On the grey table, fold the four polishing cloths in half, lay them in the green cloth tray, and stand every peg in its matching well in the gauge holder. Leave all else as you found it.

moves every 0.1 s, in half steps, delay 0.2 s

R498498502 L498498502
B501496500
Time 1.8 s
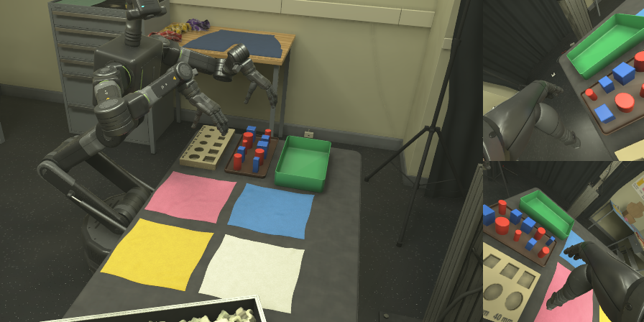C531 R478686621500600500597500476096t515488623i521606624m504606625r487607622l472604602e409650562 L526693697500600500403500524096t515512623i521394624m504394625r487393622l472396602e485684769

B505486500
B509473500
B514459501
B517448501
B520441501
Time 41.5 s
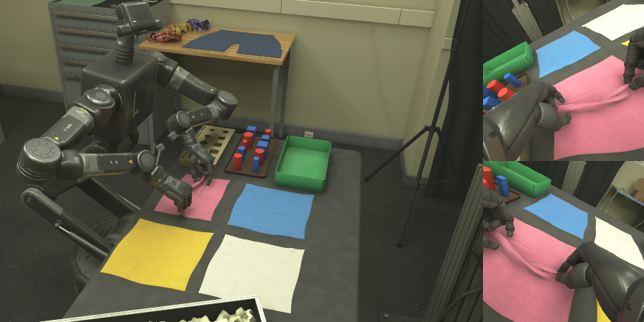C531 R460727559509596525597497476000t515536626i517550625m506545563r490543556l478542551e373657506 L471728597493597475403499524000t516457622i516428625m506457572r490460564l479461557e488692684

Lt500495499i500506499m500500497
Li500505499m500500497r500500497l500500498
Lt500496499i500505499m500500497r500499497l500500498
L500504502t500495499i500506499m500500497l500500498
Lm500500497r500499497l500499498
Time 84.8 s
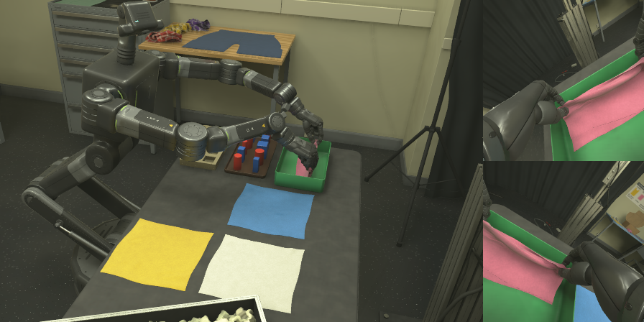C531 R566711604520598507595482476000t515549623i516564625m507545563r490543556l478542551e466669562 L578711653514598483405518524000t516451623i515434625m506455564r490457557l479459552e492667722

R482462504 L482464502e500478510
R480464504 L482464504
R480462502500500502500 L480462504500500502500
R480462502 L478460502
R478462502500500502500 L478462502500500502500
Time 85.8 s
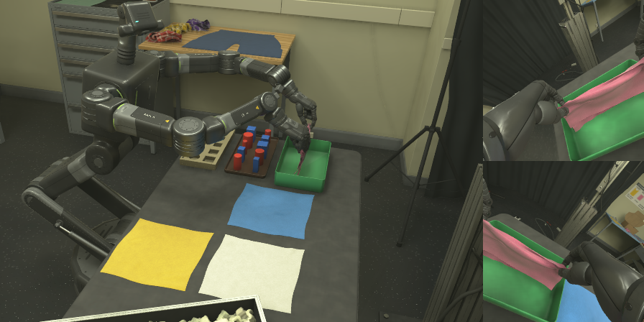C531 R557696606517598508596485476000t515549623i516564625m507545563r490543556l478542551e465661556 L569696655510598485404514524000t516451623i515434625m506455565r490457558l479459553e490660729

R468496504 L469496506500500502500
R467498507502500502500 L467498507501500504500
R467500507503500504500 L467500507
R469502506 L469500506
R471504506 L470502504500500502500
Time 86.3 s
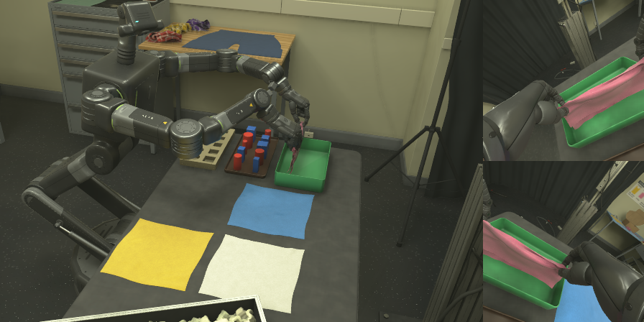C531 R550696608515598509596488476000t515549623i516564625m507545563r490543556l478542551e463662553 L562696657509599485404512524000t516451623i515434625m506455565r490457558l479459553e488660734

R475504505500500502500 L475502505501500504500
R478502502 L478502502e494494509
R482502502500500502500 L482502502
R486500501 L486500501
hold
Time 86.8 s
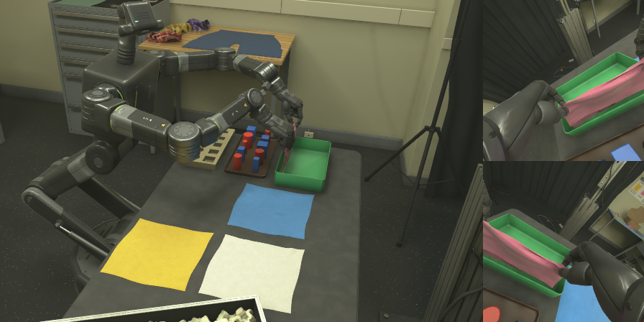C531 R544697609513599509596489475000t515549623i516564625m507545563r490543556l478542551e462663550 L556697658507599485404510524000t516451623i515434624m506455565r490457558l479459553e486659738

R496498501
hold
hold
hold
hold
hold
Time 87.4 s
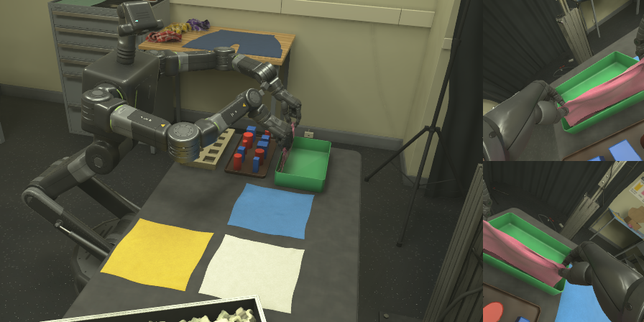C531 R544697610513599509596490475000t515549623i516564625m507545563r490543556l478542551e462663550 L555697658507599486403510524000t516451623i515434624m506455565r490457558l479459553e486659738

hold
hold
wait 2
R498500498 L498500498
R498502498 L498502498
R498508498 L498506498
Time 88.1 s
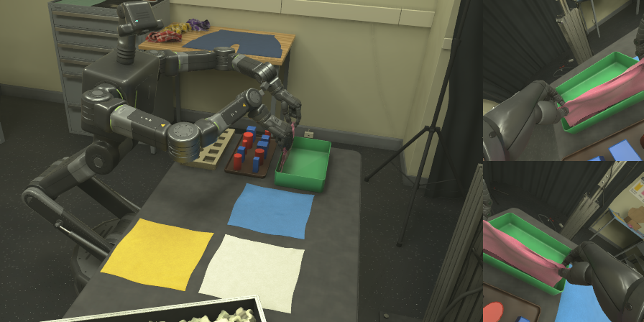C531 R544697610513599509596489476000t515549623i516564625m507545563r490543556l478542551e462663550 L555697658507599486403510524000t516451623i515434624m506455565r490457558l479459553e486659738

R497510496 L500510500
R499512496 L500514500
R502514498 L502514498
R504518497 L504516497500500498500
R505520497 L507518496
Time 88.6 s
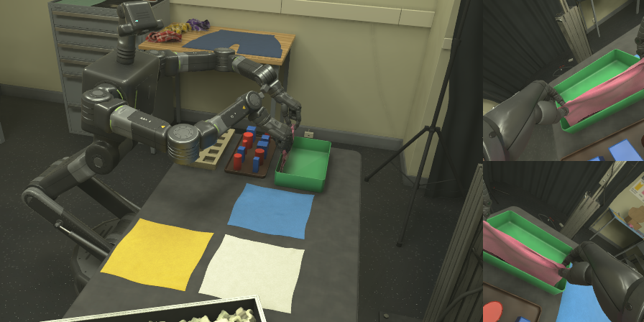C531 R544700609513599509596490475000t515549623i516564625m507545563r490543556l478542551e462665550 L556701658507599486403510524000t516451623i515434624m506455565r490457558l479459553e486661738

R509520496500500498500e500506502 L510520498501500496500
R511520496499500496500 L511518496
R513518495 L513518495499500496500
R515516495499500496500 L515516495
R515516493 L515516495500500498500
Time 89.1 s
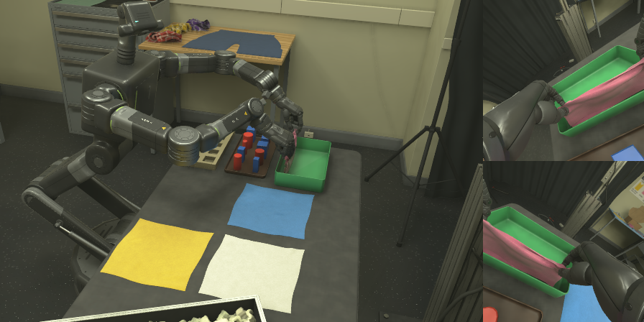C531 R547706609515599509596488476000t515549623i516564625m507545563r490543556l478542551e462667551 L559706657509599485404512524000t516451623i515434624m506455565r490457558l479459553e486664736

R517516492 L517514492500500498500
R517514492500500498500 L517514494
R517514494 L519514494500500498500
R517514494 L517516494
R517516494500500498500 L517516494500500498500
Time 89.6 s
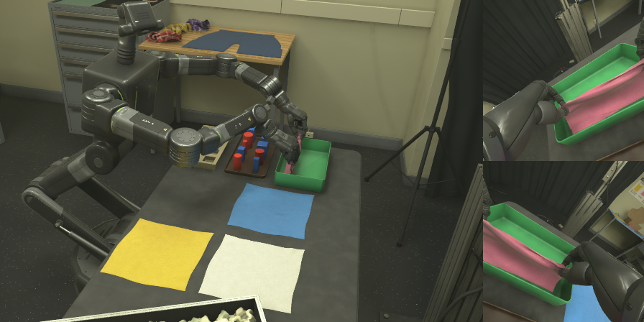C531 R552710607516598508596486476000t515549623i516564625m507545563r490543556l478542551e463669553 L564710656510598485404513524000t516451623i515434624m506455565r490457558l479459553e488666733

R517516492 L517514494
R517516492500500498500 L517512492500500498500
R519512494 L517512492
R517512494500500498500 L518514496500500498500e509502482
R519512494 L519514494500500498500
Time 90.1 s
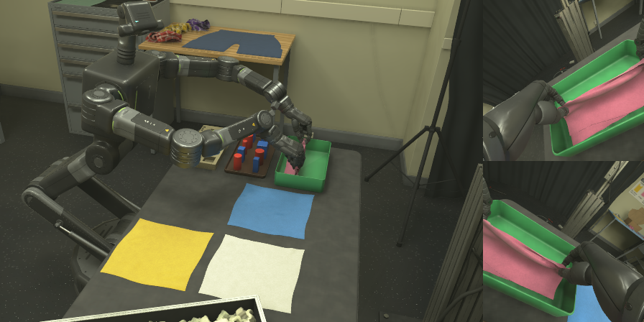C531 R557715606517598508596486476000t515549623i516564625m507545563r490543556l478542551e464671556 L569715655511598485404514524000t516451623i515434624m506455565r490457558l479459553e489668729

R519512492500500498500 L519512494
R519512494 L519512494500500498500
R519512492500500498500 L519510494
R519510494 L519510494499500496500
R517510494499500496500 L519508492
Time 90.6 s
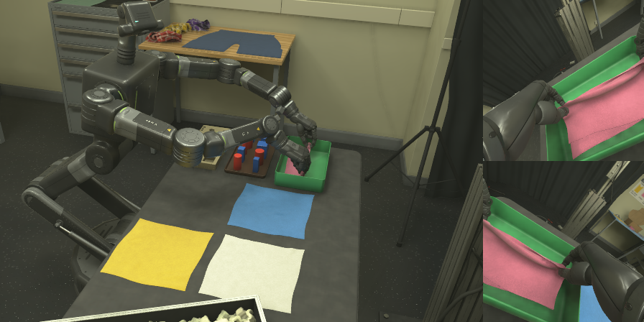C531 R563719604518598508596485476000t515549623i516564625m507545563r490543556l478542551e465672560 L575719653512598484404515525000t516451623i515434624m506455565r490457558l479459553e491669725

R515508495 L515508495
R513508493 L515504495
R513504495 L511504496
R509502496 L509502496500500498500
R507500496 L507502496
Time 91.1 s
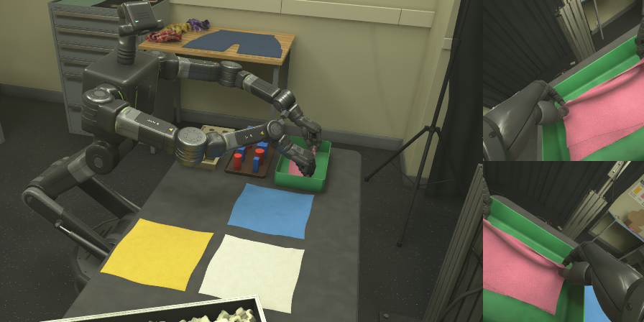C531 R567722603519598507596483476000t515549623i516564625m507545563r490543556l478542551e466673564 L579721652513598484404517524000t516451623i515434624m506455565r490457558l479459553e492671721

R504500497500500498500 L504500497
hold
hold
L498496498
hold
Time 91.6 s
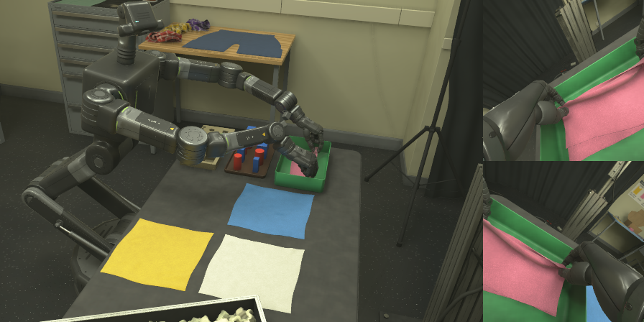C531 R568722603520598507596483476000t515549623i516564625m507545563r490543556l478542551e466674565 L581722652514598484405517524000t516451623i515434624m506455565r490457558l479459553e492671719

hold
R500496498t501507497i501490497m500500501r500500501l500500501 L500496498t500501500i501503500m500501501r500501500
R502496498t500493500i500497499m500500503r500499502l500500503 L502496498t499512502i500499500m500502504r500502503l501501502
R504496497t501480501i500506500m500497507r500499505l501498506 L504496497t499524502i500494501m500503506r500501503l501501506
R504496497t500474501i499510501m500499509r500498505l501498507 L506496499t500524501i500492501m500500507r500503504l500501505
R505494497t500478500l500499503 L506494499t500517500r500502504
R505492497t500489500m500501504r500500502l500500502 L505492497i500498500m500499504l500500502
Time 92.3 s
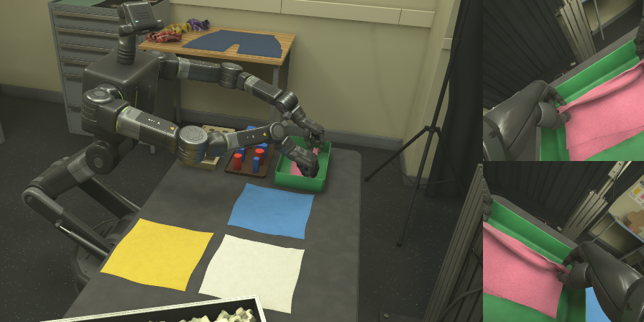C531 R569722603520598507596483476009t515531624i515569625m507543570r490542561l479540556e466673566 L582722652513598484405517524013t515471625i515429625m507458571r490460562l479461557e493671718

R507490496t500496500i500501500r500500502 L507490494
R507488496r500500502 L507486494r500499501
R507484496r500500502l500500501 L507482496r500499501
R504480497r500500502 L506480499r500499501
R502478498l501499501e505484505 L502480500
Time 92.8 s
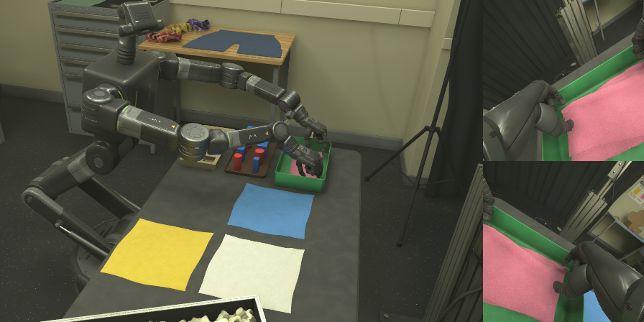C531 R572720602519598507596483476023t515520624i515573625m507544574r490541564l478540559e467672569 L584720651514598484405517524022t515479625i515427626m507457575r490460565l479461559e494670716

R500478498r500499501 L500478498
R499476496r500499501 L498476498
R498476498 L498474498
R498474498 L498474498
R498476498 L498476498
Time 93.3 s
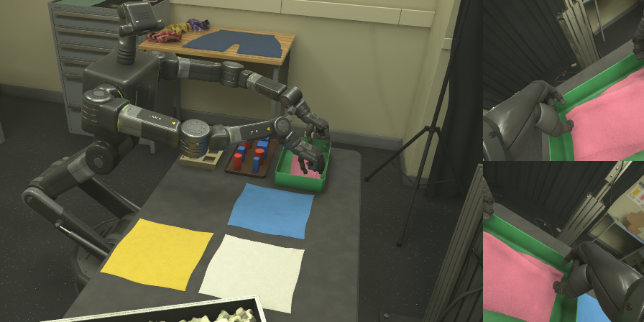C531 R573715602520598507596483476024t515520624i515573625m507544574r490540566l479539560e468669569 L585715651514598484405517524022t515479625i515427626m507457575r490460566l479461559e494668716

R497478496 L498478498
R495478497 L498478498e503484495
R493478497 L495478497e504484497
R491478498 L491476496
R489480496502500502500 L489480494502500502500
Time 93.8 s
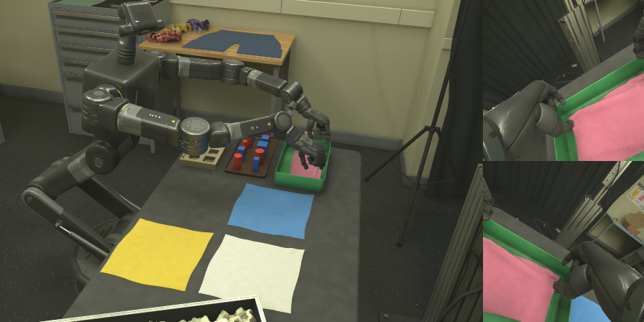C531 R573710602520598507596483476024t515520624i515573625m507544574r490540566l479539560e468666568 L585710651514598484405517524022t515479625i515427626m507457575r490460566l479461559e494665716

R489478494 L488478492
R486480493500500502500 L488480490
R486482491 L486480493
R486482493500500502500 L486480491500500502500
R486482491 L484482491
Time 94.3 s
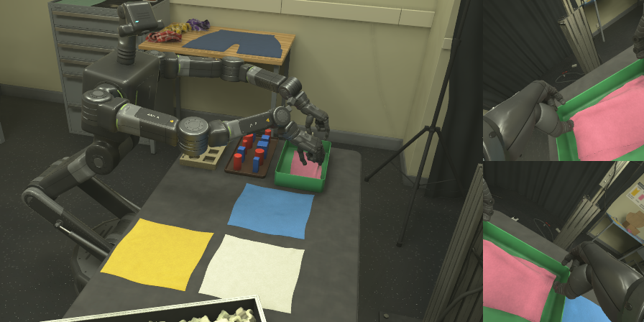C531 R570705600519598508596484476024t515520624i515573625m507544574r490540566l479539560e467665564 L583705649513598485404517525022t515479625i515427626m507457575r490460566l479461559e494663717

R484484491 L483484489
R484486491500500502500 L486486491500500502500
R486486493 L486488493
R489486494 L488488492
R489490494502500502500 L489490494
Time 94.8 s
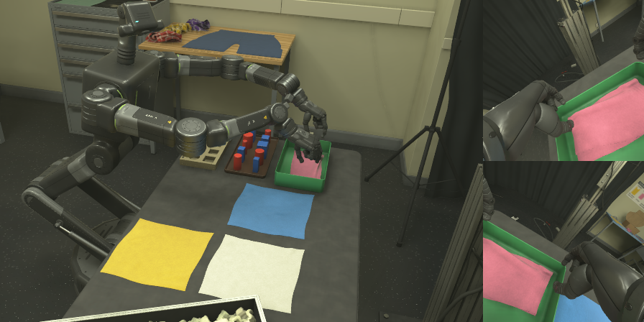C531 R567702598517598508596485476024t515520624i515573625m507544574r490540566l479539560e466663560 L579702647511598485404515524022t515479625i515427626m507457575r490460566l479461559e495661717

R491492496 L491492496
R493494495 L491494498500498502500
R493494497 L493494497
hold
hold
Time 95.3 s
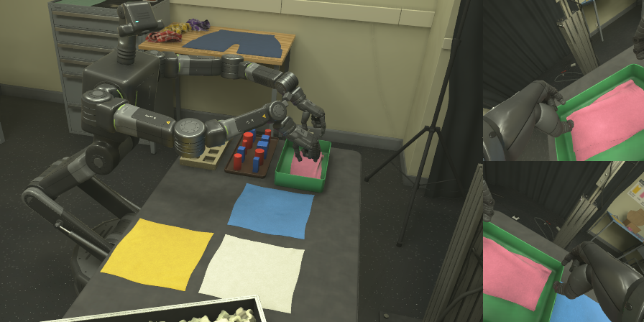C531 R565701598516598509596486476024t515520624i515573625m507544574r490540566l479539560e466663558 L578701647510598485404514524022t515479625i515427626m507457575r490460566l479461559e495661718

hold
R494498491t500499500i500501500 L494496491t500501500i500499500
R490496482 L490496482502500500500
R483496469500500502500e489496474 L483494467
R479494457e485494466 L479494457502502502500
R475494446502500502500e479498455 L475492446502500502500
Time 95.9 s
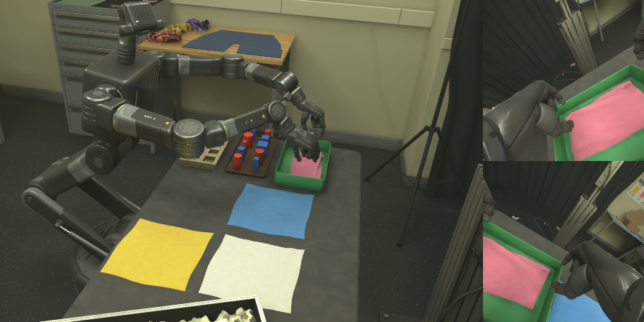C531 R564700596516598509596486476025t515519624i515574625m507544574r490540566l479539560e464663555 L577701644510598485404514524023t515480625i515426626m507457575r490460566l479461559e495660716

R471496439503500504500 L471492439505500503500
R468496433503500504500 L466494431
R466494433505500503500 L466494431503500504500
R464496434505500503500 L464496432503500504500
R463496436505500503500 L464496432504500501500e506490448
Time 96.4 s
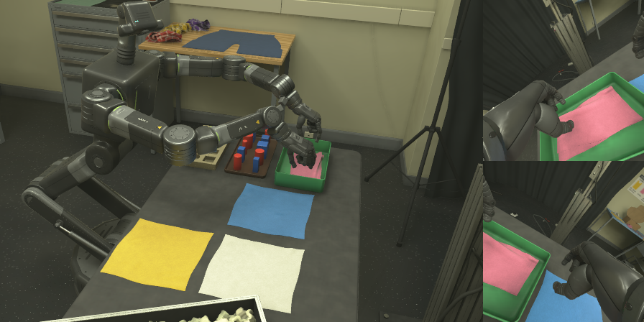C531 R558700581514598511596489476025t515519624i515574625m507544574r490540566l479539560e457663541 L570700630508599488404511524024t515480625i515426626m507457575r490460566l479461559e497659706

R463498436503500504500 L462498432504500501500
R463498438503500504500 L462498434505500503500
R463498438505498503500e463496459 L460498435
R463498440505498503500 L461500437503500504500
R461502439505500503500 L459504437505500503500
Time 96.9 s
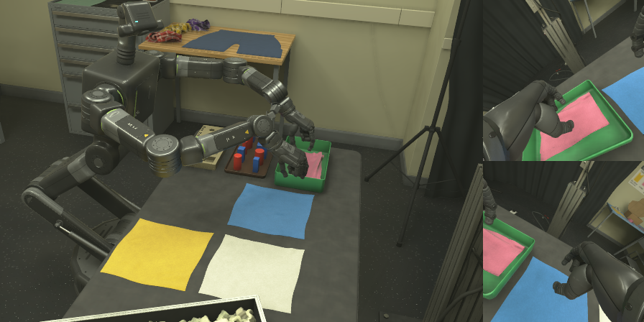C531 R548700564511598515597492475025t515519624i515574625m507544574r490540566l479539560e447664529 L560699611506599492403508524024t515480625i515426626m507457575r490460566l479461559e498657693

R460508443505500503500 L459508439505500505500
R460514443505500505500 L459514439505500503500
R458516445505500505500 L457518441503500504500e490502443
R459518449505500503500 L456522444505500503500e488502443
R460520453505500503500 L459520447505500503500e486504444
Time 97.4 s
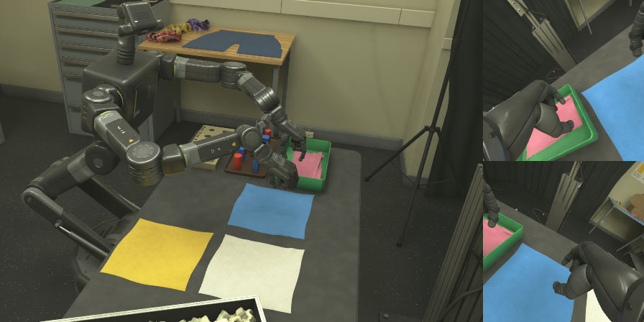C531 R539702550509598519597496475025t515519624i515574625m507544574r490540566l479539560e435665520 L551702597503600495403504525024t515480625i515426626m507457575r490460566l479461559e496658679

R465520458505500503500 L462520455503500504500e487508446
R469516466505500503500 L470516463503500504500
R477512476 L476512474
R485506485502500500500 L482508483
R491502494 L491502494500500500500
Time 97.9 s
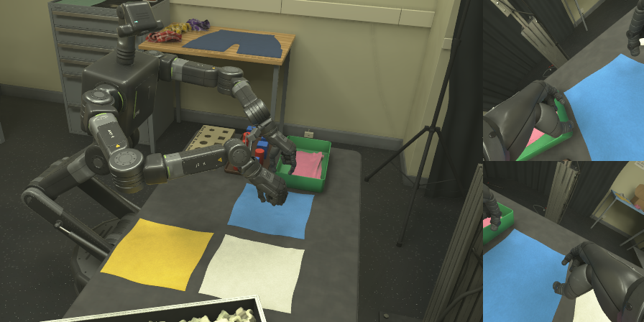C531 R530707539506597523597500475025t515519624i515574625m507544574r490540566l479539560e426667515 L541708584500600499403500525024t515480625i515426626m507457575r490460566l479461559e493659668

hold
R498498502
hold
hold
hold
hold
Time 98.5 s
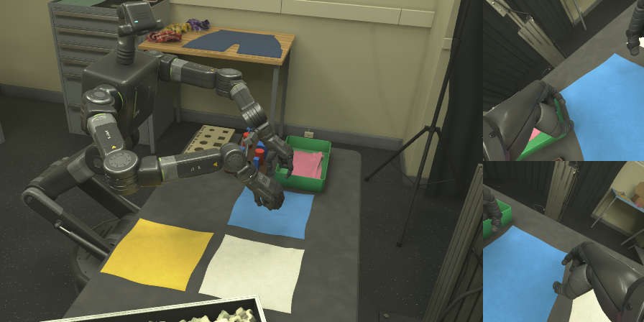C531 R529708537506597523597500475025t515519624i515574625m507544574r490540566l479539560e425668514 L540708583499600499403500525024t515480625i515426626m507457575r490460566l479461559e493659666

R499496506 L499498504
hold
L499498504
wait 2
R498504502 L498504502
R498512500 L498512502
R498524500 L498522502
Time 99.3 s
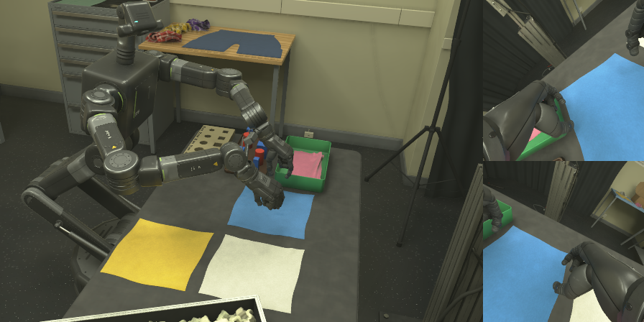C531 R529708538507597523597499475025t515519624i515574625m507544574r490540566l479539560e425668514 L540709583500600499403500525024t515480625i515426626m507457575r490460566l479461559e493660667

R500530500 L500530502
R498534500 L500534502
R498534500 L500534502
R498536500500498500500e500508502 L501534504
R498536500 L501534504
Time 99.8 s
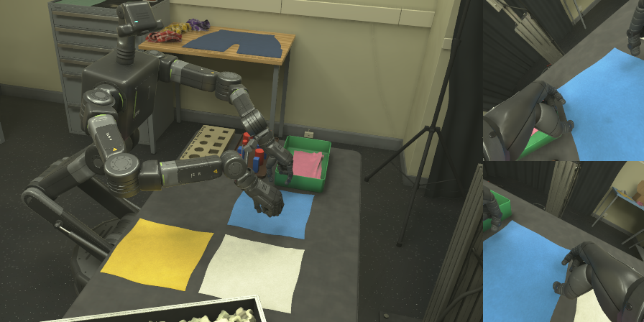C531 R529716537506597523597500475025t515519624i515574625m507544574r490540566l479539560e425671515 L540717583499600499403500525024t515480625i515426626m507457575r490460566l479461559e492664666

R500532498 L500534502
R498532500 L498534502
R498526500 L500526502
R498520500 L498518502498500500500
L498506502
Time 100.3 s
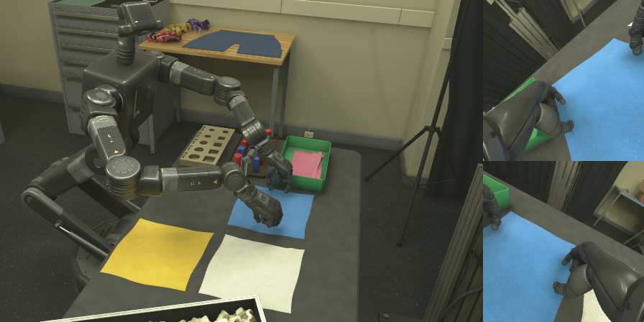C531 R529726537506597523597500476025t515519624i515574625m507544574r490540566l479539560e425674515 L541726583499600499403500525024t515480625i515426626m507457575r490460566l479461559e491669666

hold
hold
R498498502 L498498502
R498500502 L498500502
R499504504 L498504502
R499504504 L498506502
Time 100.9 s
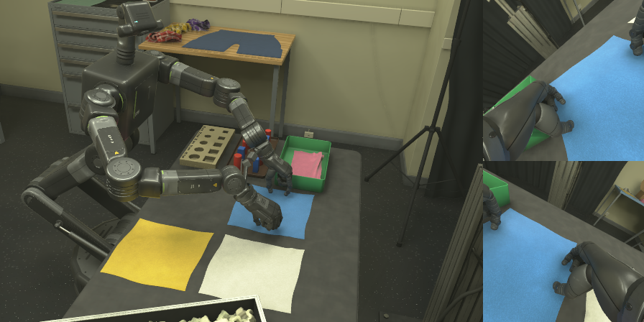C531 R529727537506597523597500476025t515519624i515574625m507544574r490540566l479539560e425674516 L541727583499600498403500525024t515480625i515426626m507457575r490460566l479461559e491670666

R499504504 L498506502
R499506504 L498506502
hold
hold
L498508502t501501499
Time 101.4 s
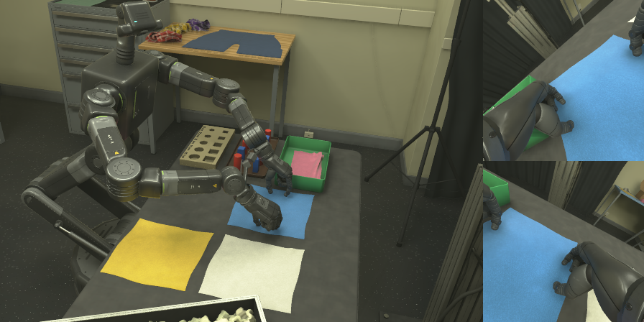C531 R529728537506597523597500476025t515519624i515574625m507544574r490540566l479539560e425675516 L541727583499600498403500525024t515481624i515426625m507457575r490460566l479461559e491670665

hold
L498506502i500499500
Li499499500
Li499498500
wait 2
Lt500500501
R499506504500500502500 Lt500498500i500502500m500500499
Rt501501500 Lt501493499i501507499m500500497r500499498l500500498
R499506504500500502500 Lt501493499i501508499r500500497
Lt500495500i501506500m500500497r500500497l501500497
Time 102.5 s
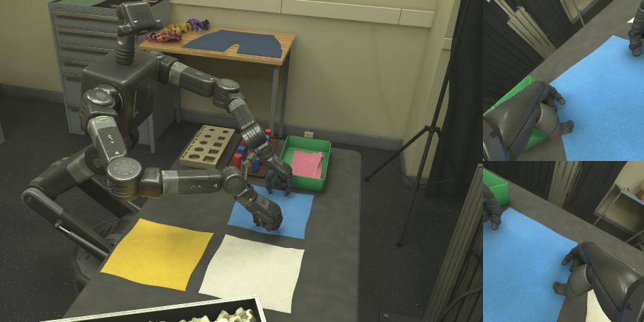C531 R529728537505597524597500476025t515519624i515574625m507544574r490540566l479539560e425675516 L541728583500600498403500525023t515480624i515427625m507457573r490460565l479460559e491670665

Lt500499500i501503500m500500497r500500497
Lm500500497l500500498
Lt500501500i500502500m500499498r500499499
Li500501500m500499500
Lm500500502r500500501l500500501
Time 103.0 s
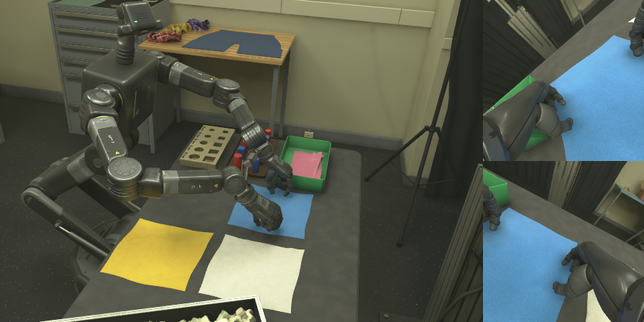C531 R529728537506597524597500476025t515519624i515574625m507544574r490540566l479539560e425675516 L541728583500600498403500525018t516476623i515430625m507456569r490460561l479460555e491670665

Rt500501501 Lt500502500r500500502
Rt500505500i500496500 Lt500497500i501505500
L496506503t500492499i501510498m500500499r500500499l501500499
Rt500506500i500495500 Lt501488498i502514497m500500497r500500497l501499498
Rt500505500i500495500 Lt501489498i502513497l501499498
Rt499505500i500495500 Li501509498m500500497r500500497l500499498
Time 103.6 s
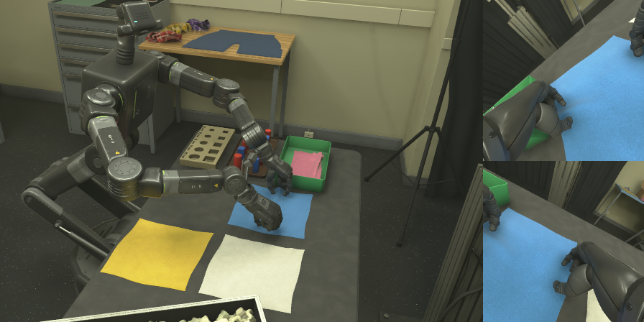C531 R529728537505597524597500476021t515522625i515572625m507544574r490540566l479539560e426675516 L541728583500600498403500525008t516470623i516437624m507457569r490459561l479460555e491671665

R496506503t500506500i501494500 Lt501493498i500505499m500500497l500500498
Rt500506500i501493500 L500504502t500494499i500504500m500500497r500499497l500500498
Rt500506500 Lt500495499i500503500m500499498l500499498
Rt499506499i500492499 L499504504t500495499i500504499m500499498
R495508505t499506499i500492499 L497506505t500494499i500505499r499499499
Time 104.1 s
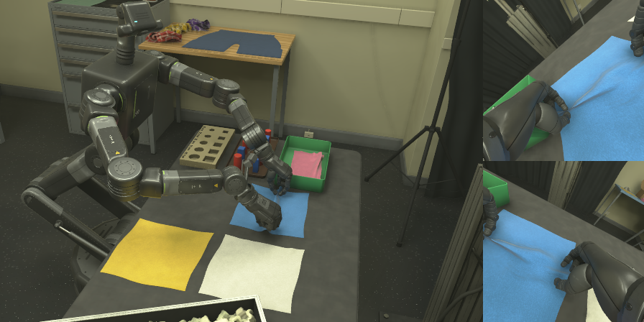C531 R529727537506597524597500476012t516529625i515568626m507544574r490540566l479539560e426675516 L541728583499600498403500525000t516462622i517446622m507456564r490458557l478459552e490671665

Rt500505499i501492499 Li501505499m500499499
Rt500504500i500498499 Lt501493498r499499499
Rt500503500 Li501507498r500499499
Rt500503500
Rt500504500i500501500 Lt500492498
Rt500504500 L499506504
